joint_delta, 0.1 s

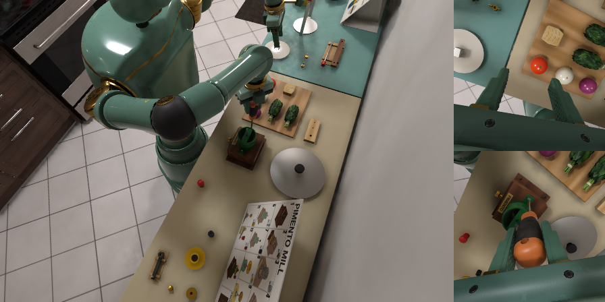R joints 126 11 -108 98 -90 90 -85, 420 -1 244, 1 -1 -100, 67 74 0, 33. L joints 83 79 -59 130 -134 121 16, 390 352 238, 23 3 -97, 15 -99 0, 55. Torso joints 340. Base. Camera 576 -478 940, -22 38 -90, 91 41 -5

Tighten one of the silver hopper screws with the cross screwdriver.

R497502503502498498218490 B500500500
